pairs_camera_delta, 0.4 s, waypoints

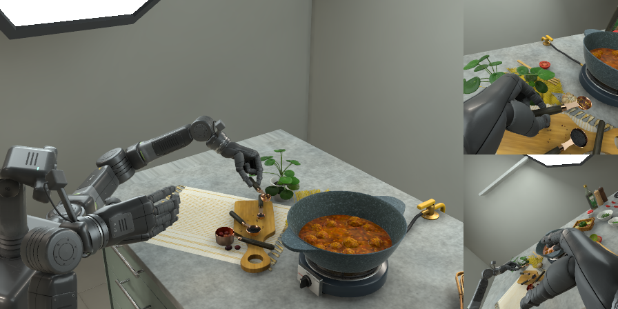R -167 79 1037, 1 -18 98, 99 -15 -4, 96, tips 15 -12 123, 21 106 124, 4 106 125, -13 107 122, -28 104 102. L 66 82 1686, 27 95 -18, -92 19 -34, 3, tips 15 -34 124, 16 -59 126, 7 -45 62, -10 -43 56, -22 -42 51. Camera 949, -3 -90 -44

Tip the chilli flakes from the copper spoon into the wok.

R: position x=+0 y=+0 z=+0 rotation rx=+0.0 ry=+0.0 rz=-0.1 | L: position x=+36 y=-53 z=-69 rotation rx=+0.9 ry=-1.2 rz=-0.9 grip=-3 thumb thumb_x=+2 thumb_y=-18 thumb_z=-6 index index_x=+2 index_y=+17 index_z=-6 middle middle_x=+0 middle_y=+0 middle_z=+0 ring ring_x=+0 ring_y=+0 ring_z=+0 little little_x=+0 little_y=+0 little_z=+0
